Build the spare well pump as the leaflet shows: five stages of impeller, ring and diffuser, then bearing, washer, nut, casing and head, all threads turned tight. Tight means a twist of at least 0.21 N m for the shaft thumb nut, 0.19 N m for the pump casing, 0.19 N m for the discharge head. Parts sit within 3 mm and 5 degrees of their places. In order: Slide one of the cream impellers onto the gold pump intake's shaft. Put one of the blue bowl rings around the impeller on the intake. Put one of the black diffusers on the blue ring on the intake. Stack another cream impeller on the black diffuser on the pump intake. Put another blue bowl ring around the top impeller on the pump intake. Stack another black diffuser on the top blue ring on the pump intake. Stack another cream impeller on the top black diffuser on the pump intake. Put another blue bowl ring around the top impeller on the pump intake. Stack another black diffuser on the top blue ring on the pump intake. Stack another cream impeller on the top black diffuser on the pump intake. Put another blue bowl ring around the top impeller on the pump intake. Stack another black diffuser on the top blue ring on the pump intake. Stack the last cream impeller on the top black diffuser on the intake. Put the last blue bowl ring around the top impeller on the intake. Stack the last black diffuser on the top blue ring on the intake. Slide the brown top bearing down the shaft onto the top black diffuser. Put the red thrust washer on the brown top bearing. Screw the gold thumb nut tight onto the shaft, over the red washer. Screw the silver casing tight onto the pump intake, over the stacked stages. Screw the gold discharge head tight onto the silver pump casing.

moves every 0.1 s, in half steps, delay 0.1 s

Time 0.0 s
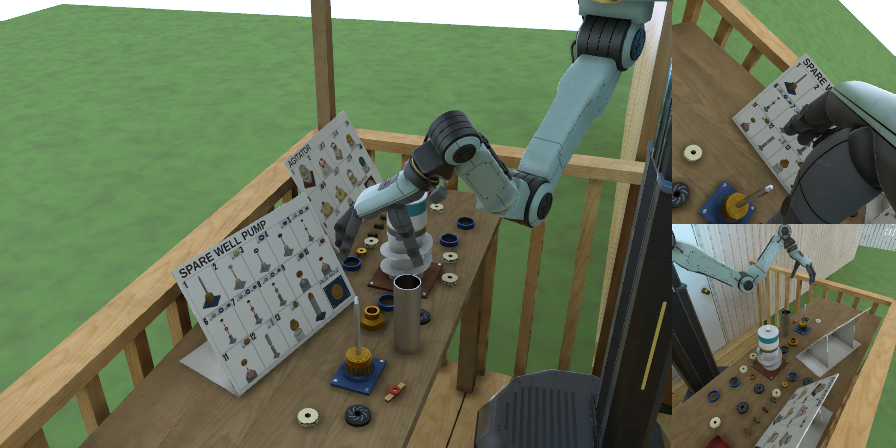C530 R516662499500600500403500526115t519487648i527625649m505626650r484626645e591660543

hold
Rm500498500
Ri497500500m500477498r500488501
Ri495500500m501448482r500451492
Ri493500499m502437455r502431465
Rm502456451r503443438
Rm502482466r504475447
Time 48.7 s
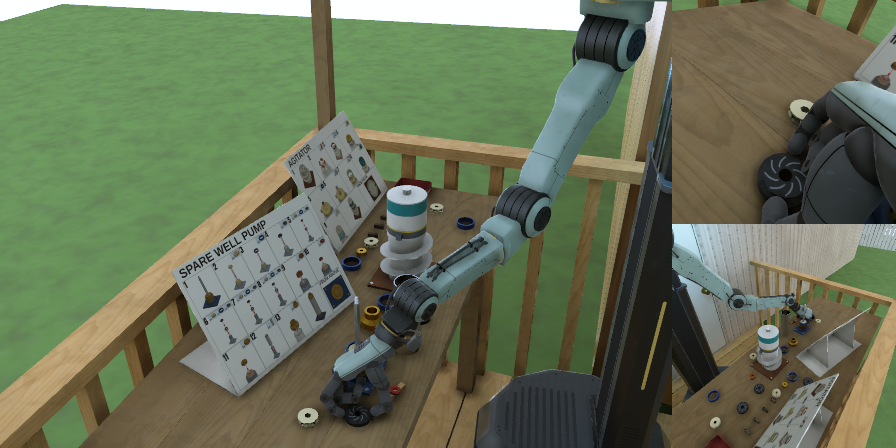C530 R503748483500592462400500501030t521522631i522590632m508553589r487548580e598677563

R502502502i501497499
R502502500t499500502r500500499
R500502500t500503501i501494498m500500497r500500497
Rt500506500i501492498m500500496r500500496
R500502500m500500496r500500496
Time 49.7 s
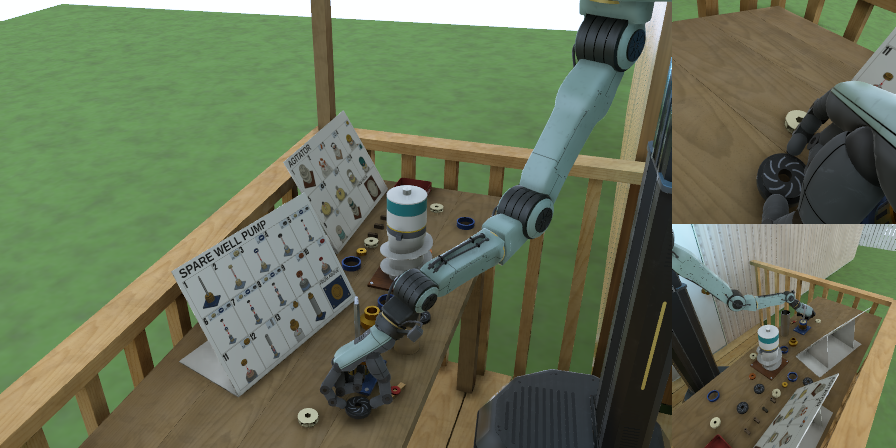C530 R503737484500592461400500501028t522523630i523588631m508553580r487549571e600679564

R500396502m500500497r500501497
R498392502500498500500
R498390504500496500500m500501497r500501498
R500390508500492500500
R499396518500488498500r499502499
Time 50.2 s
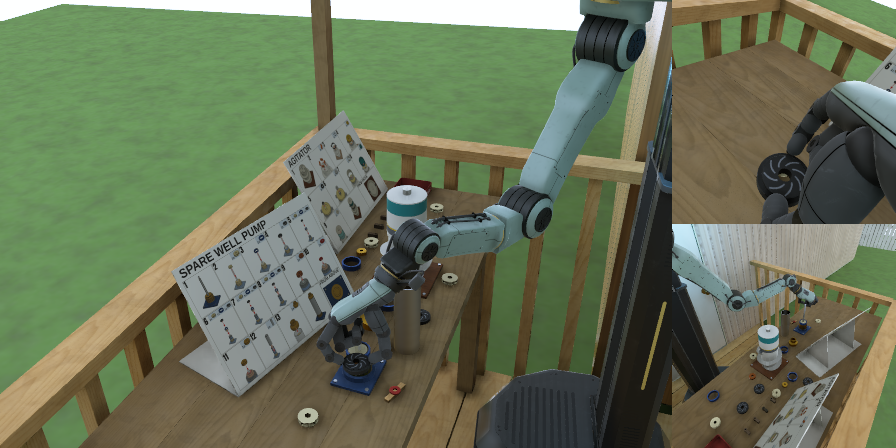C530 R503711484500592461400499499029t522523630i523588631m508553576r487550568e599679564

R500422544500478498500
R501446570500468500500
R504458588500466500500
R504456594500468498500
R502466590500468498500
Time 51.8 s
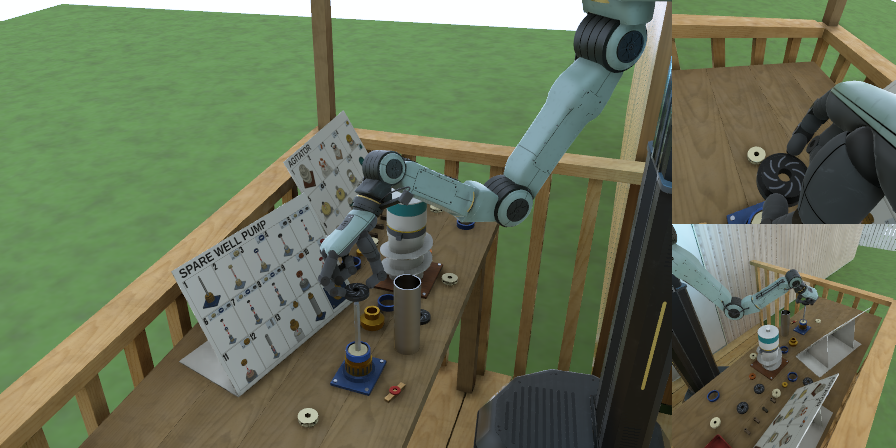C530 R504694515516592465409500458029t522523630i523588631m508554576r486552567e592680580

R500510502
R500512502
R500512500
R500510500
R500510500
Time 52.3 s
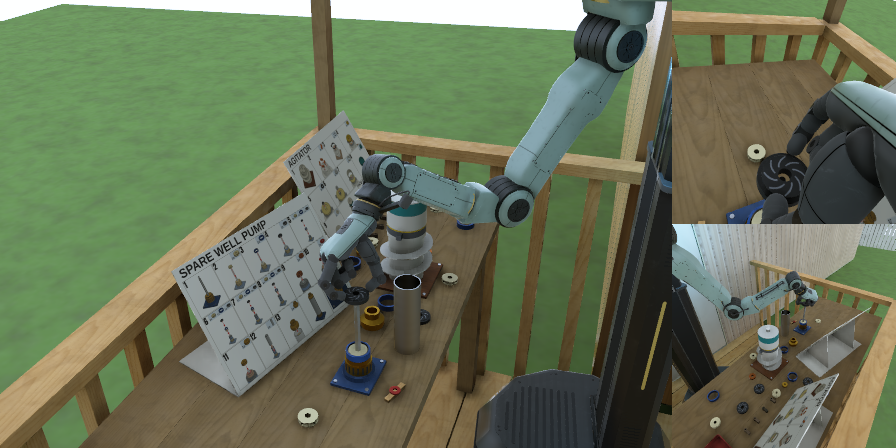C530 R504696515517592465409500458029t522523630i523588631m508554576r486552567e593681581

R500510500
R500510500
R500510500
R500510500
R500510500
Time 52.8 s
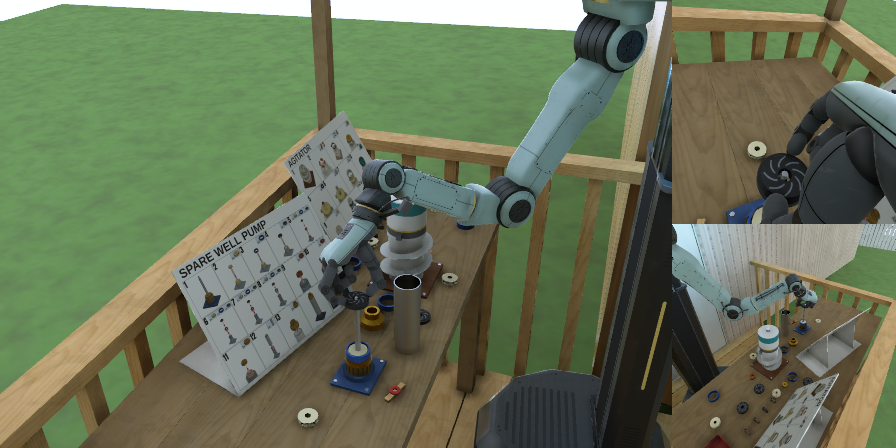C530 R504700515517592465409500458029t522523630i523588631m508554576r486552567e594682581

hold
hold
hold
R502512500
R502526500
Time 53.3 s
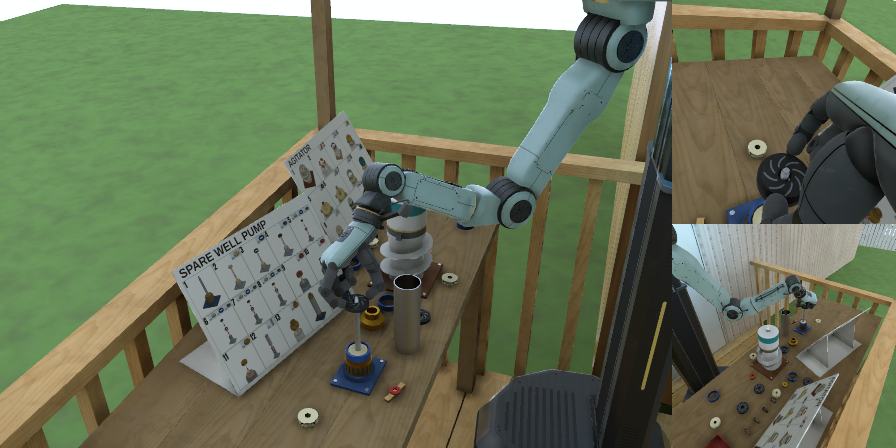C530 R504701515516592465409500458029t522523630i523588631m508554576r486552567e594682581

R500544502
R500556502
R500564500
R500566500
R502566500
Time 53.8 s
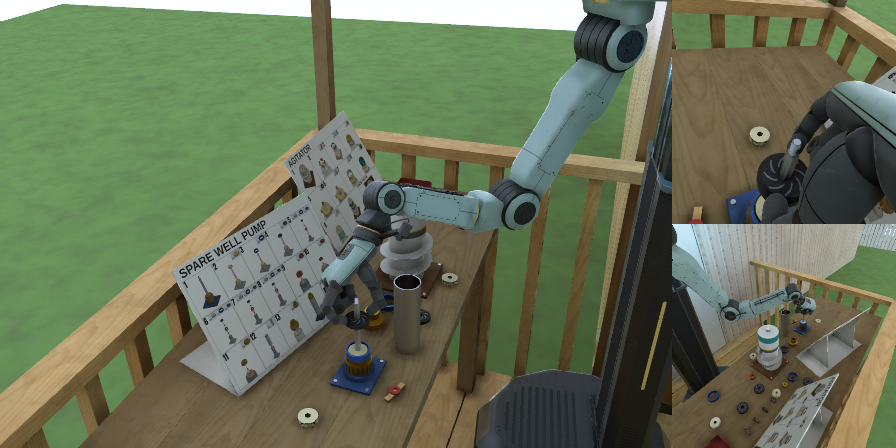C530 R504715515517592465409500458029t522523630i523588631m508554576r486552567e598684583

R502562500
R500546500
R500532502
R500520502
R500514500
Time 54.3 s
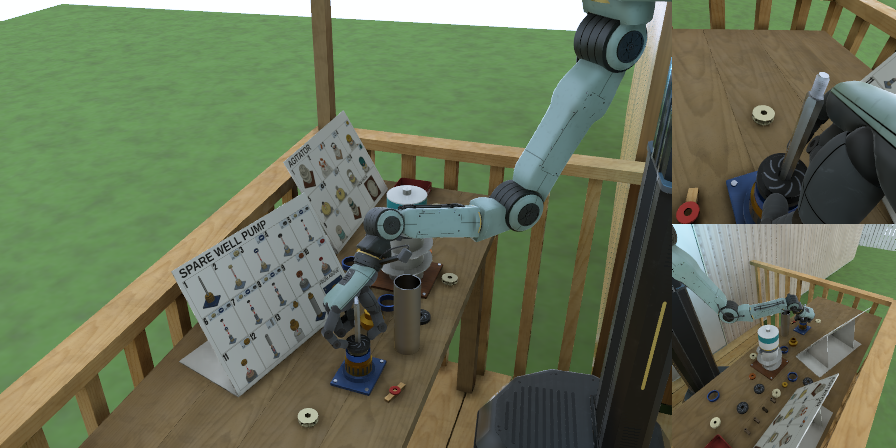C530 R504729515517592465409500458029t522523630i523588631m508554576r486552567e600685584

R500506500
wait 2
Rt500504499i500496499
Rt500501500i500499500
Rt500499501i500501500
Rt499499502
Rt497498503i500502500
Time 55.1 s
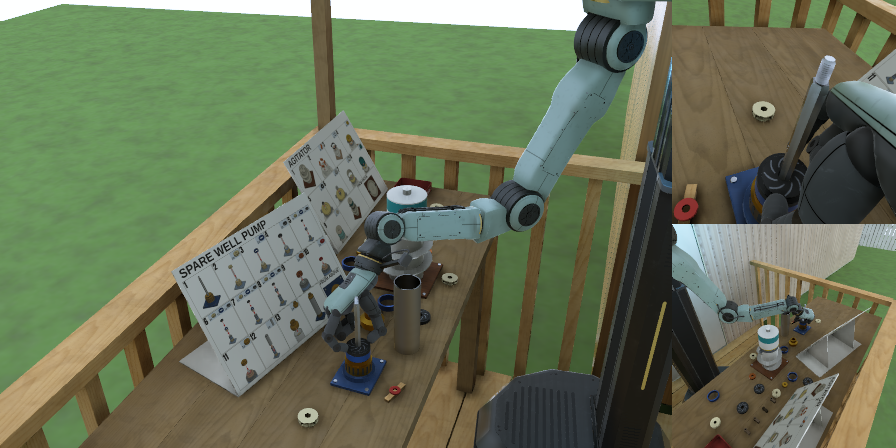C530 R504730515516592465409500458030t522522631i522588631m508554576r486552567e600686584

Rt499498504i500502500
Rt498499503i499502501
Ri500501501
R500490500t499500500i499502504m500499506r500498505
R500472500t501500499i499502503m500499507r500499506
R500446500t502500498m500500507r500499506
R500420500m500500507r501499506
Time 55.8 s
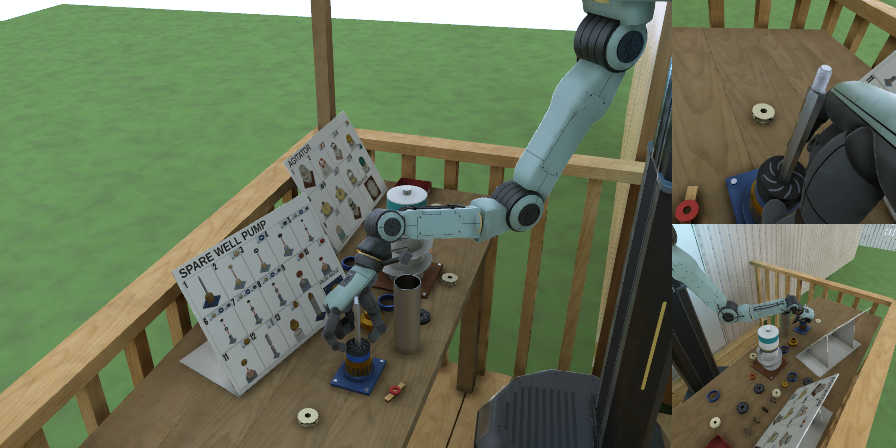C530 R504727515516592465409500458033t520521635i521592634m508553581r486550572e600685584

R500402500m500500506r501498505
R500394500r500499504
R502396506500502498500m500500502
R505398518500504498500
R514412541500510498500m500500501r500500501
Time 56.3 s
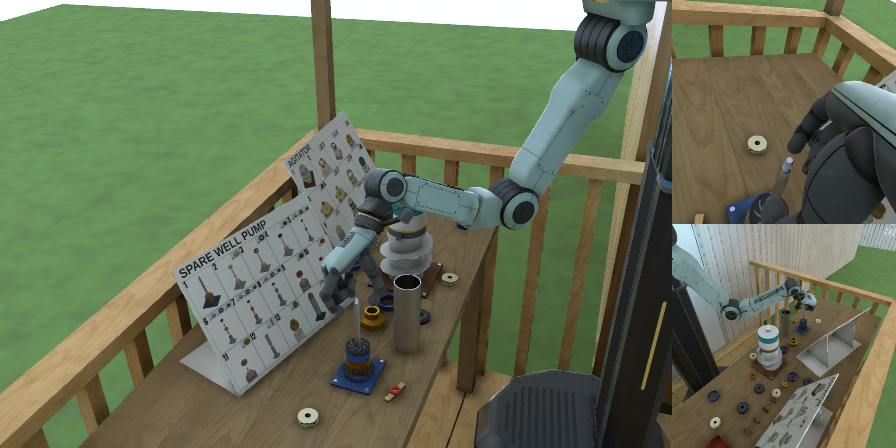C530 R504702515516592464409500459033t521521633i521593635m508553589r486549579e595683582

R525432567500516498500
R532450585502520498500
R536462594502524496500
R536472598500524496500
R536480600500524496500
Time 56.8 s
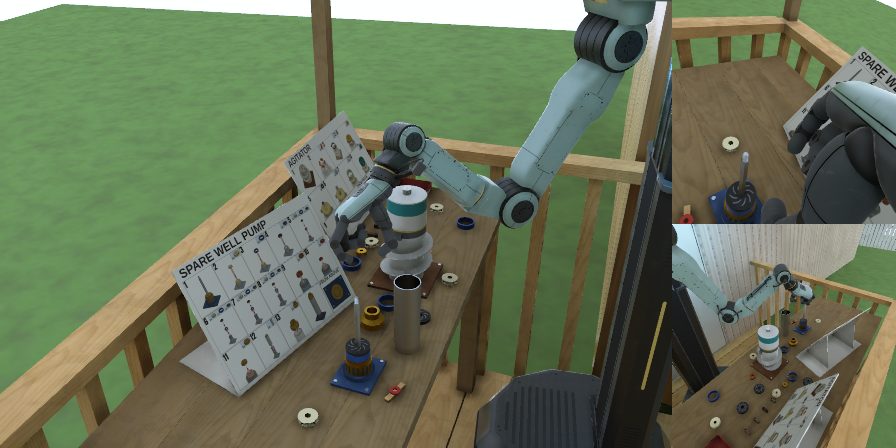C530 R512683536509592462403500477033t521521633i521593635m508553589r486549580e600687589

R536484600502524496500
R538484600502524496500
R538486600500524496500
R536490602500526498500
R536492602502526498500
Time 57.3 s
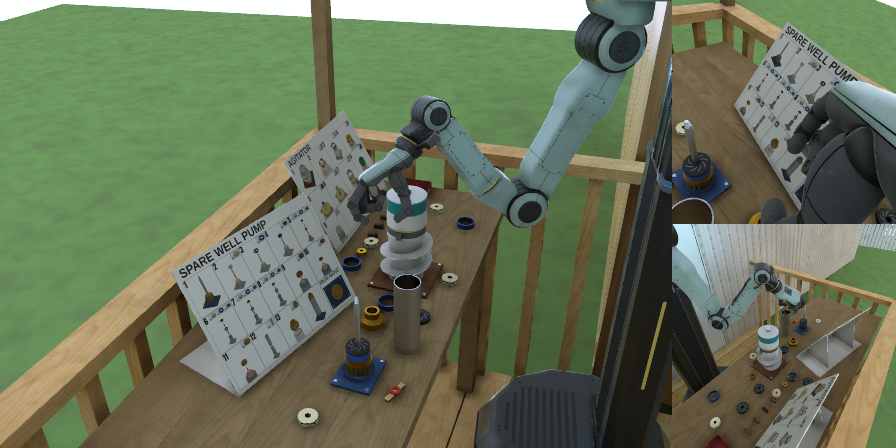C530 R522678563501592460400502501033t521521633i521593635m508553589r486549580e609691598

R536492602502524498500
R536494602502524498500
R536498602502524498500
R536500602502524498500
R536502602502524498500
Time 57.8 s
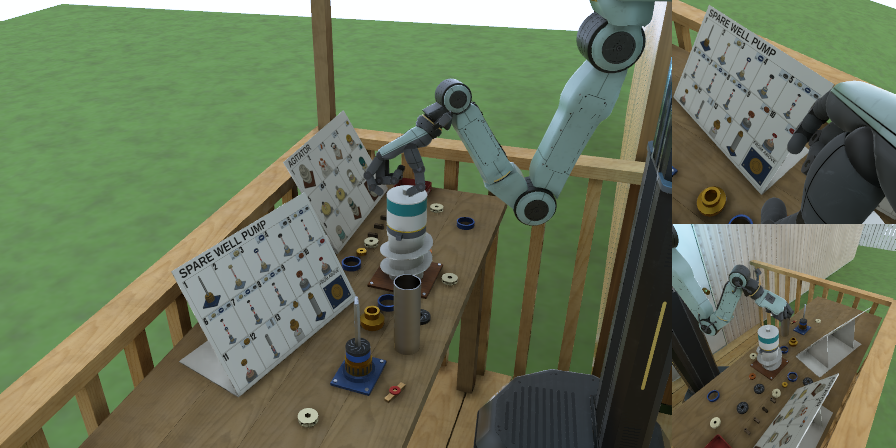C530 R531677591492592461403502524033t521521633i521593635m508553589r486549580e618694606

R536504602502524500500
R534506602502524500500
R534508602504524500500
R534510600504524500500
R536514600502524500500
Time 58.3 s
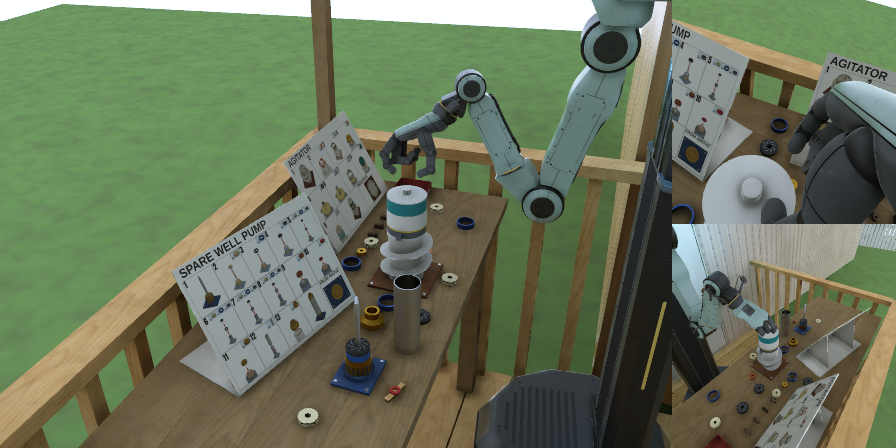C530 R540678619483592465411501546033t521521633i521593635m508553589r486549580e627696611

R536516600502524500500
R538518600502526500500
R538520600502526498500
R538524598502524498500
R538526596502524500500
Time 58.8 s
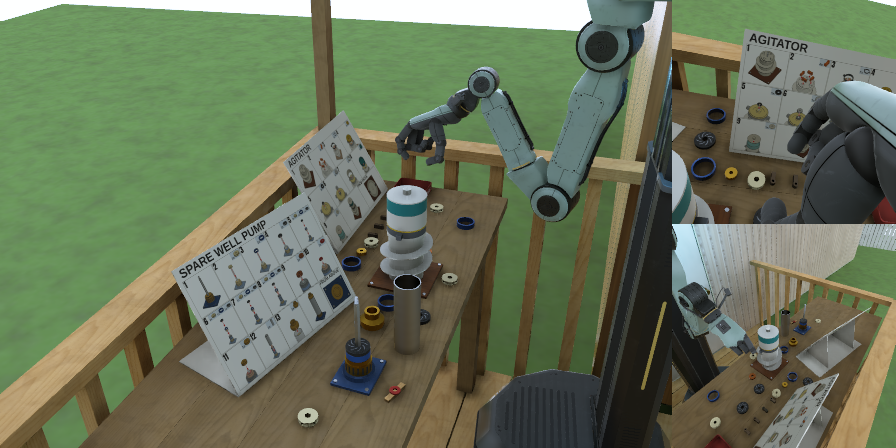C530 R549682644476592469422501563033t521521633i521593635m508553589r486549580e632697612

R540528596502524500500
R542532594502526500500
R540536592502526500500
R540542590502524498500
R536554586502522498500
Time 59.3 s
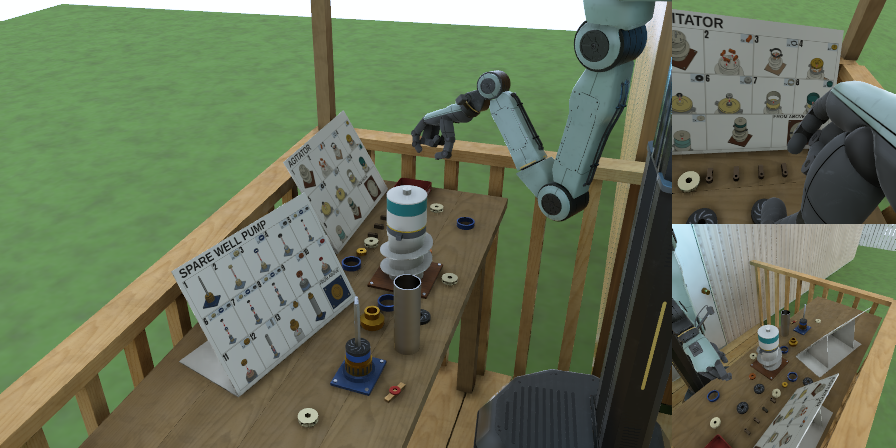C530 R560689669469592475438500579033t521521633i521593635m508553589r486549580e638697613

R535566578502520500500
R531578567502518500500
R526588555502516500500
R520596543502514500500
R515602533502512498500
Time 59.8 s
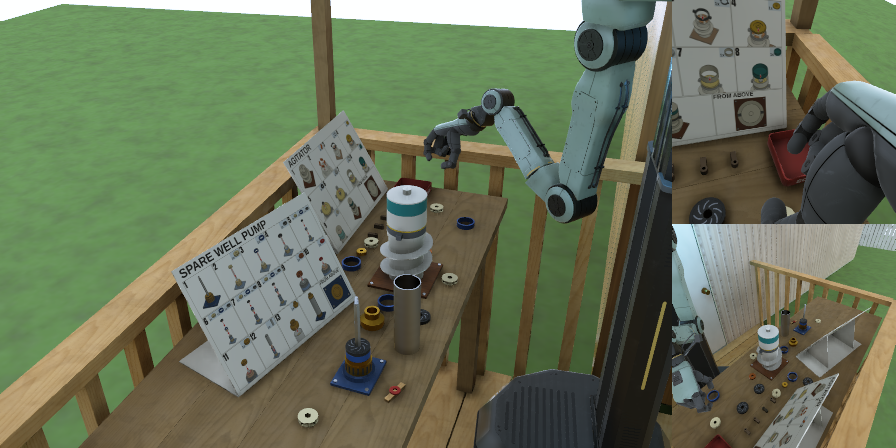C530 R568708689465592481453501588033t521521633i521593635m508553589r486549580e642698609

R509604524
R507604514502504500500
R506590506
R504568502
R500540500502502500500
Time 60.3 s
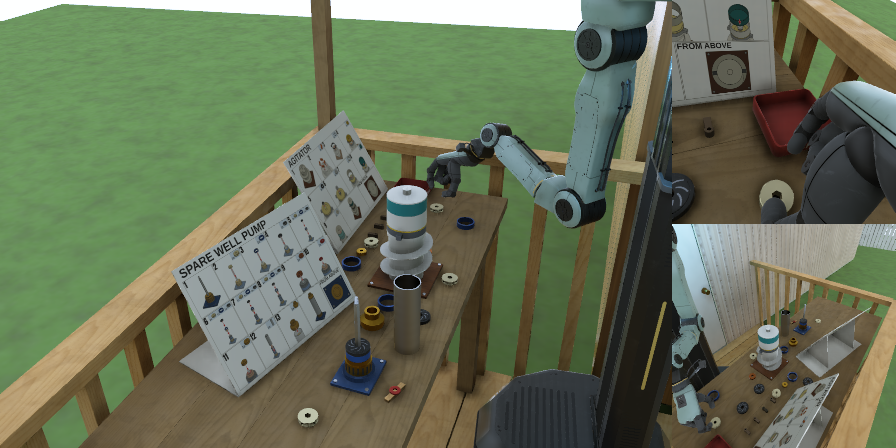C530 R571734695465592482457501590033t521521633i521593635m508553589r486549580e645698604

R500516500
hold
hold
hold
R498510500t501503496i501496496
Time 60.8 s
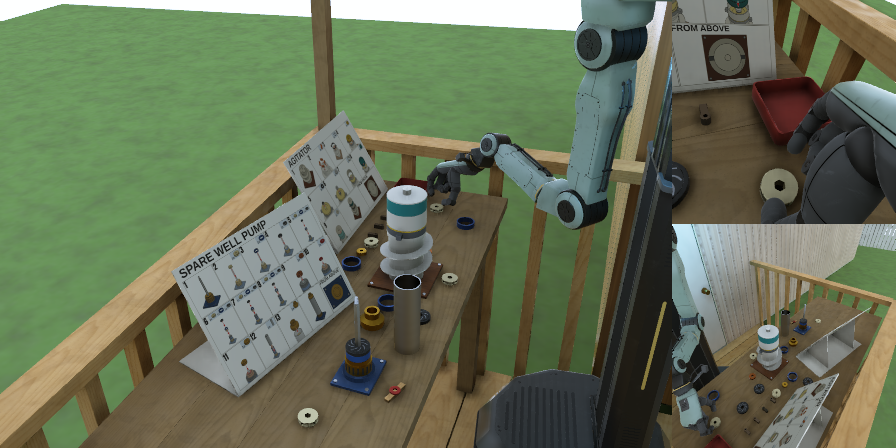C530 R571740695465592483458500591033t521521633i521593635m508553589r486549580e646698603

R498520500t500502500i500497500
R498526500t500500498i500499498
R498528502t499499501
R500524500t500502500i501497498m500500499r500500499
R500516500t500500498i500500498m500499500r500499500
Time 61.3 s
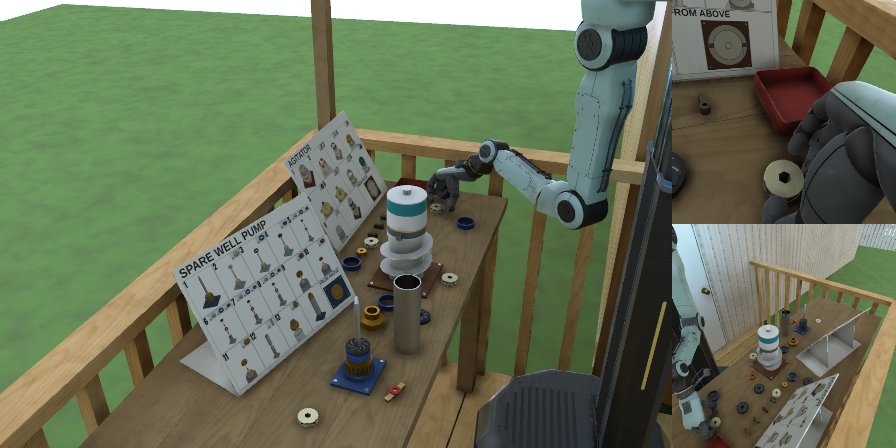C530 R570746696465592483458500591030t521522631i522590632m508553589r486549580e646698603

R500510500t500501499i500499500m500499500
Rt501501498i500501500m500500501r500500501
hold
Ri500500499
hold
Rt500503500i500496500
R502498500t500505499i501495500
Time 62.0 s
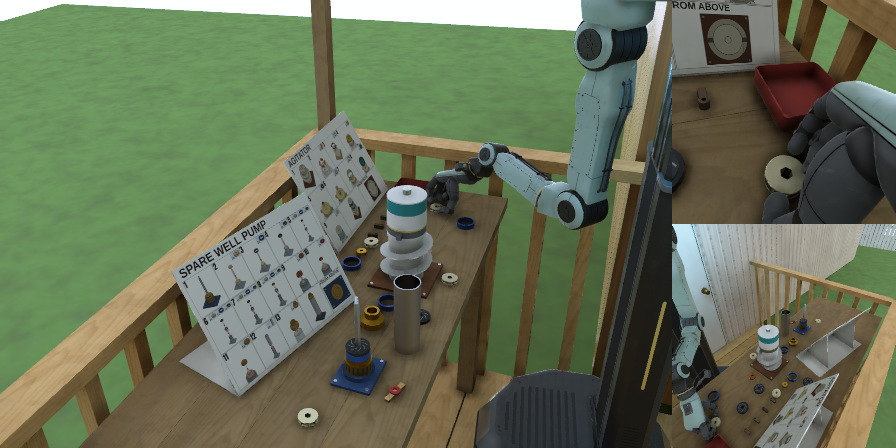C530 R570747696465592484458500591027t522524629i522589630m508552590r486548580e646698603

Rt500505500i501495500
Ri501495500
Rt500502500i500495500
Rt500500499i500498500
Ri500498499m500500499r500500499
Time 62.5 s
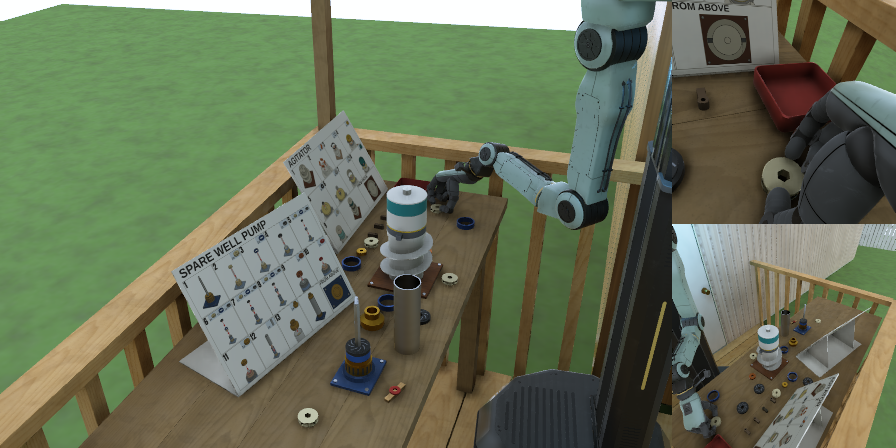C530 R571747696465592484458500591020t522529629i523582631m508552590r486548580e646698603

Rt501504498i501496498m500500496r500500496
Rt501506498i501494497
Rm500500496r500500496
Rt499507498i501491497m500500496r500500497
Rm500500496r500500497
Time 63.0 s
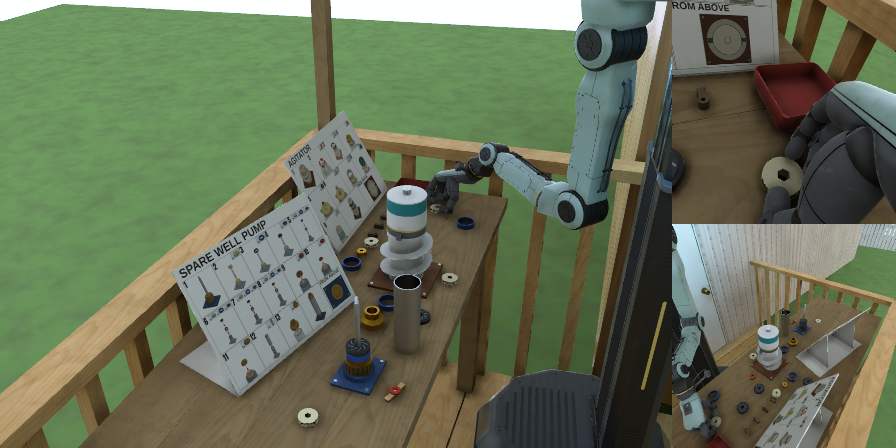C530 R571747696465592484458500591019t523529629i523582630m508553585r486548575e646698603

Rm500500496r500501497
Rm500500496r500501497
hold
Rm500500497r500501497
hold
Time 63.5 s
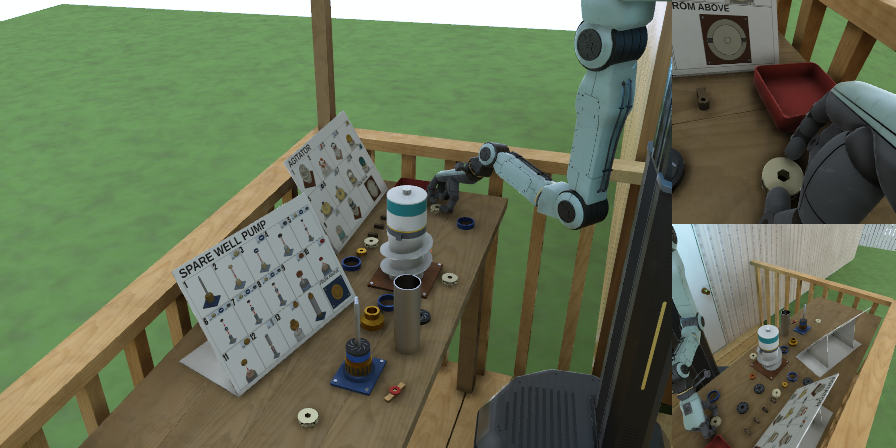C530 R570747696465592484458500591019t522529629i523582631m508553579r486550571e646698603

R500498500m500501497r500501497
R500488500
R500474500
R498448498
R496422496
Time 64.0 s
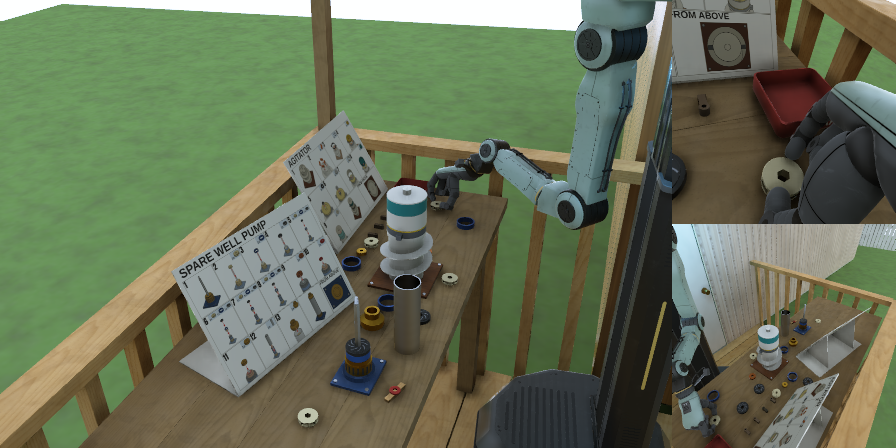C530 R571743696465592484458500591020t522529629i523582631m508554576r486551568e646698603

R494406492500498500500
R491400486500496500500
R483398477500492500500
R475402469498490500500
R470408461498488500500
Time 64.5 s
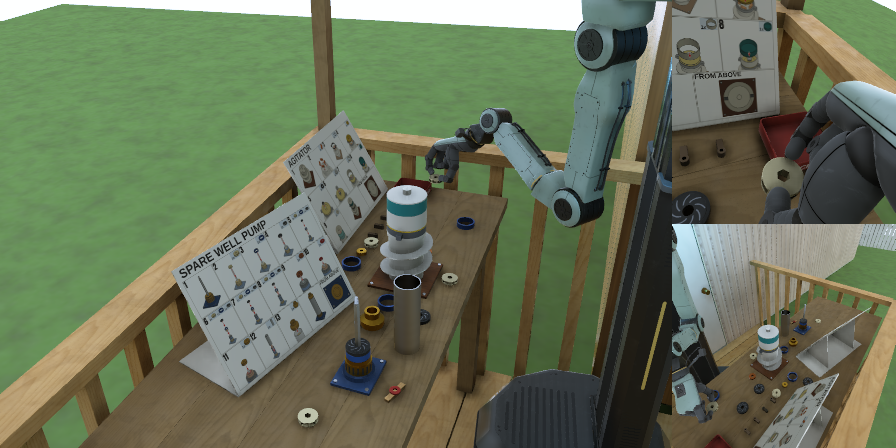C530 R568717691465592483455499589020t522529629i523582631m508554576r486551568e644698605

R462416450498486500500
R457428440498484500500
R449438432498480500500
R445450426498478500500
R441460421498478500500
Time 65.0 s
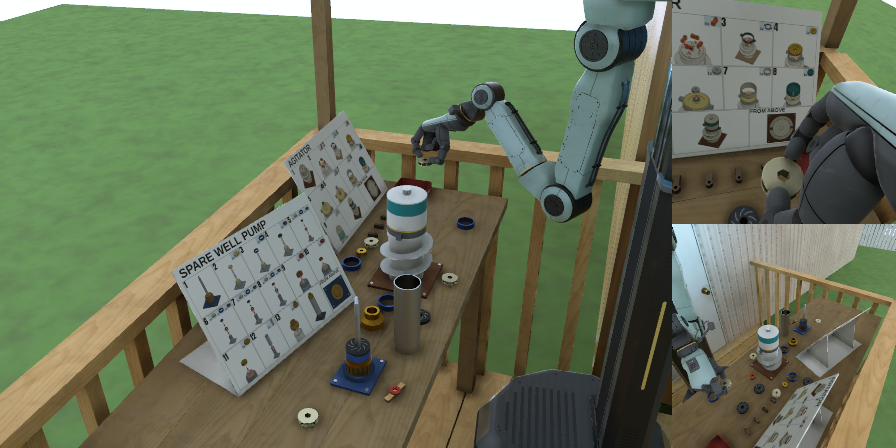C530 R556697676468592478443499582020t522529629i523582631m508554576r486551568e639698612

R441468417498478500500
R442470415498478500500
R442472413498476500500
R442474413498476500500
R446474412498478502500
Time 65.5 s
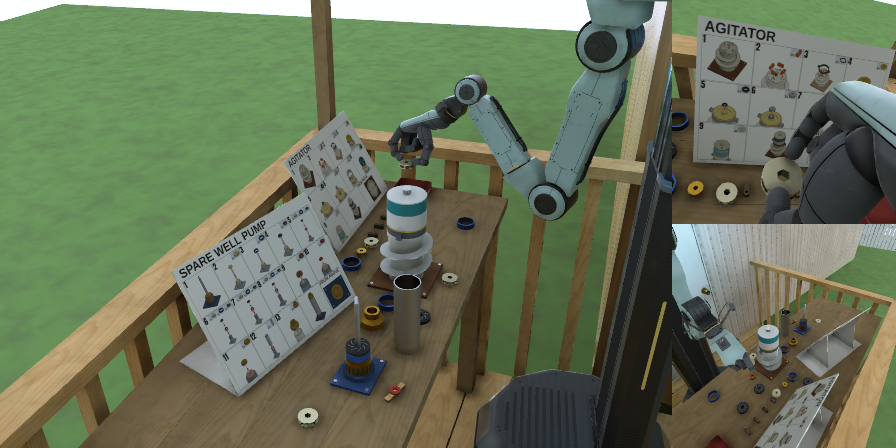C530 R541688653474592472427500569020t522529629i523582631m508554576r486551568e631697614

R448474412498478502500
R448474410500476502500
R450476408500476500500
R452478406498478500500
R452478406498478502500
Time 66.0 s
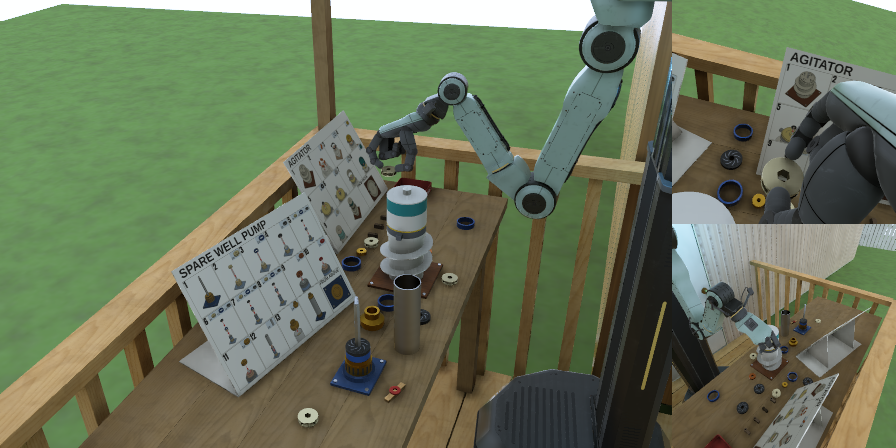C530 R527681628480593468415500552020t522529629i523582631m508554576r486551568e621695613

R454480406498478502500
R458480404498478502500
R460482402500478502500
R464482402500478502500
R468482401498478500500
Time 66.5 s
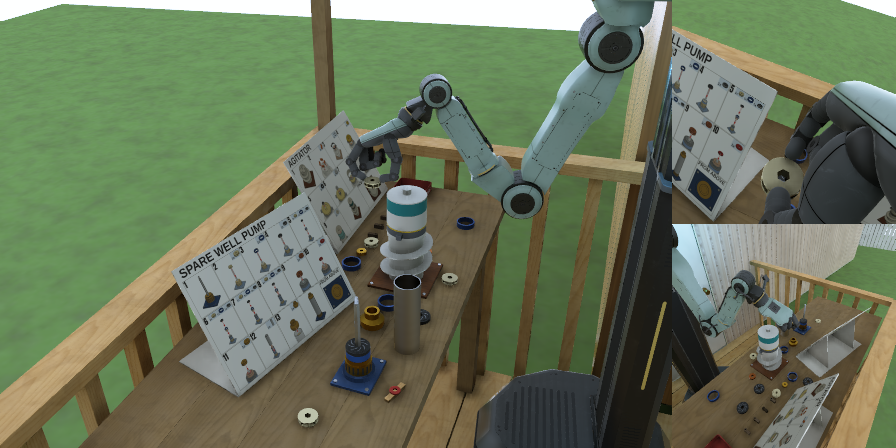C530 R516676601486592465406499534020t522529629i523582631m508554576r486551568e609691608

R470484399498478500500
R474486399498480502500
R478486397498480502500
R480486395500480500500
R482488395500480500500
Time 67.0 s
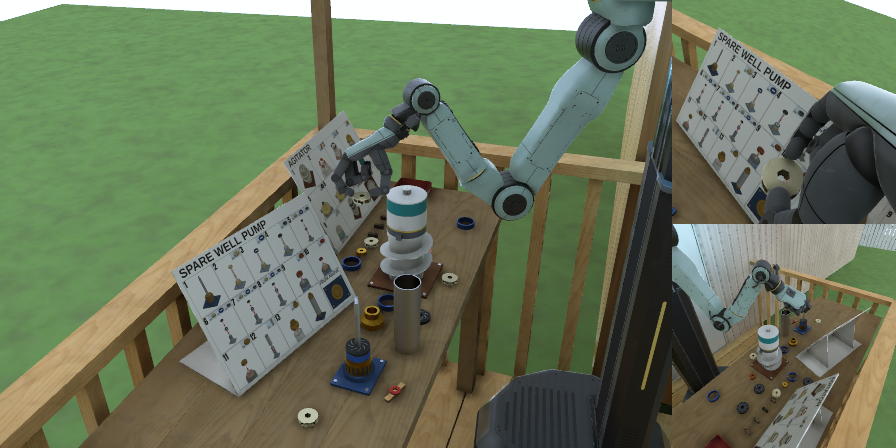C530 R509672573494592462401499515020t522529629i523582631m508554576r486551568e600687600

R486488397498480500500
R488490397498482500500
R490494395498482500500
R492498396498482502500
R492506396498482502500
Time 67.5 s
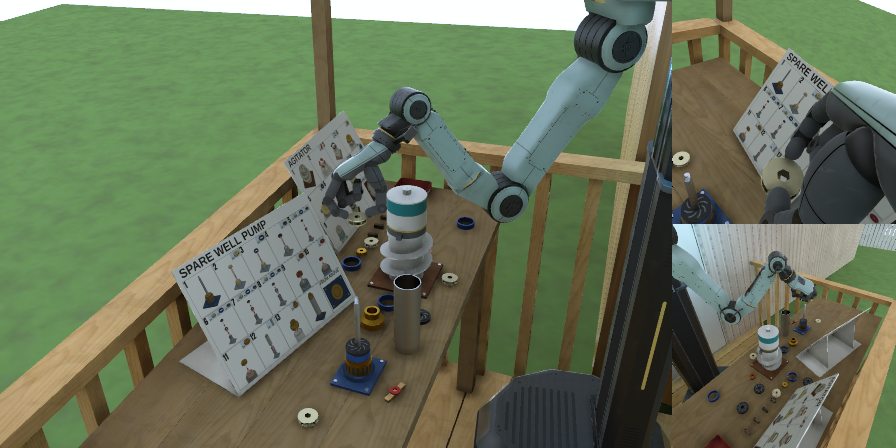C530 R506670544502592462400500496020t522529629i523582631m508554576r486551568e592682588

R492518398498482500500
R492536406500482500500
R492554416500484500500
R495572436498490500500
R498582460498494502500
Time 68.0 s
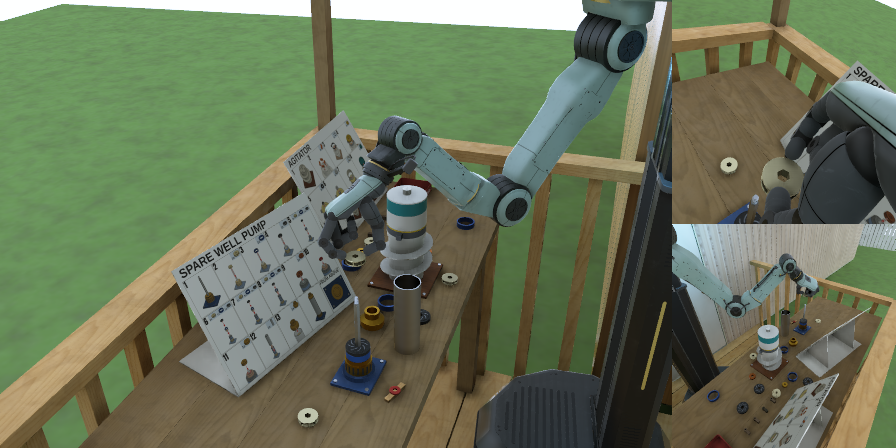C530 R504679519509592463402501480020t522529629i523582631m508554576r486551568e591679578

R499572482
R500550494
R500528502
hold
hold
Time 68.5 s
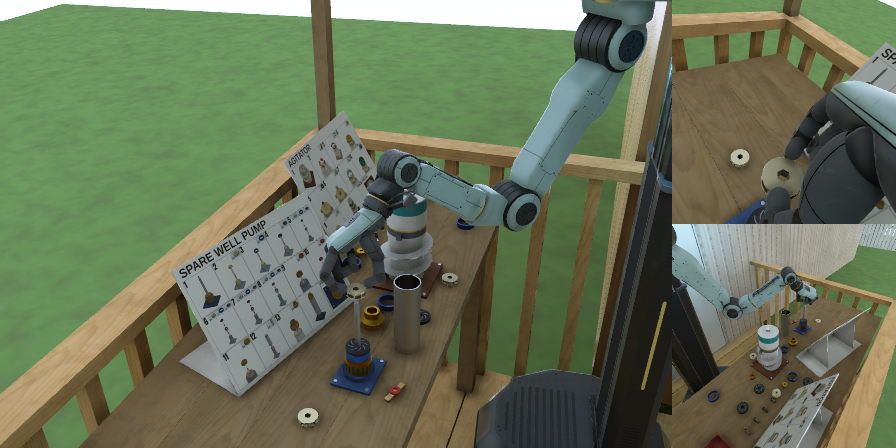C530 R504693515508592462402500478020t522529629i523582631m508554576r486551568e596682579

hold
R500502502500496500500
R500506502500490500500
R500508502500490500500
R500508500
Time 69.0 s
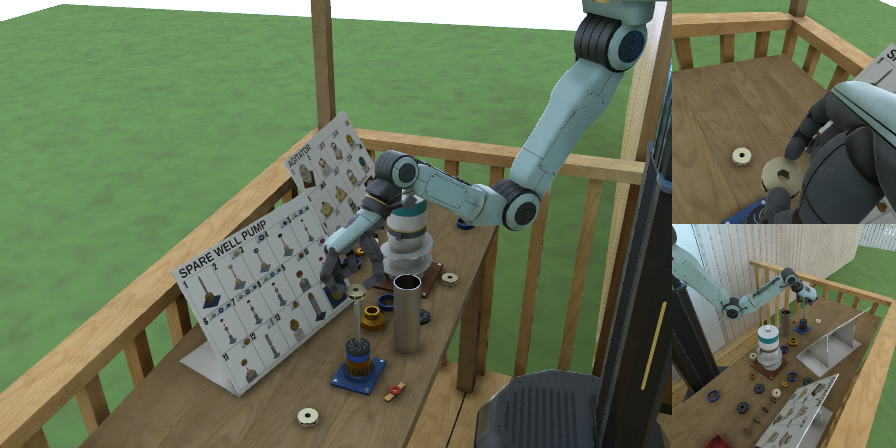C530 R504694515510592463403500474020t522529629i523582631m508554576r486551568e596682579

R502510500
R502510500
R500510500
R500510500
R500508500
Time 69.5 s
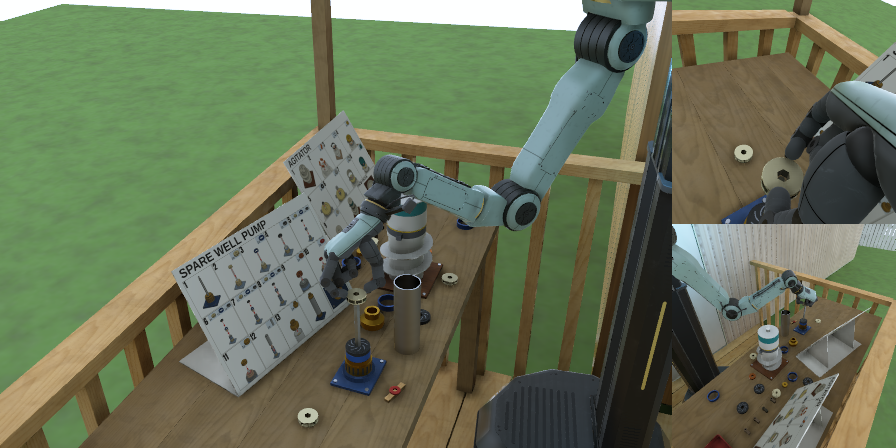C530 R504697515510592463404500473020t522529629i523582631m508554576r486551568e597683580

R500508500
R500508500
R500508500
R500508500
R500510500
